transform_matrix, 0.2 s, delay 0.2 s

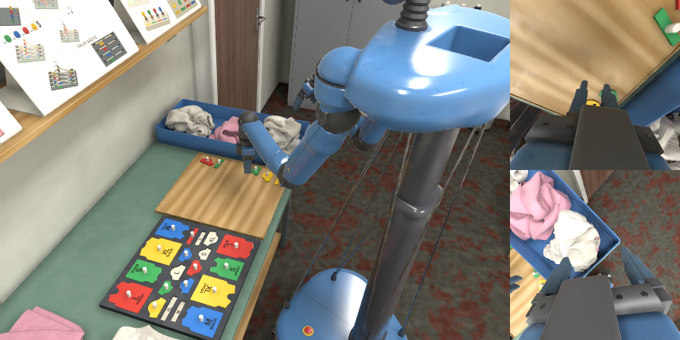R 517 -308 227, 41 -9 -91, -21 -98 0, 94. L 531 47 66, 0 0 -100, 71 -70 -1, 28. Base. Camera -355 1058 1105, 51 -60 -62, -75 -66 2
right matrix: 0.887 -0.208 0.414 0.517 -0.188 -0.978 -0.087 -0.308 0.423 0.000 -0.906 0.227; gripper: 0.094
left matrix: 0.702 0.712 -0.003 0.531 0.712 -0.702 0.005 0.047 0.001 -0.005 -1.000 0.066; gripper: 0.028
base: 0.000 0.000 0.000

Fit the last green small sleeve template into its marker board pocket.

left matrix: 0.725 0.689 -0.004 0.537 0.689 -0.725 0.004 -0.010 0.000 -0.005 -1.000 0.059
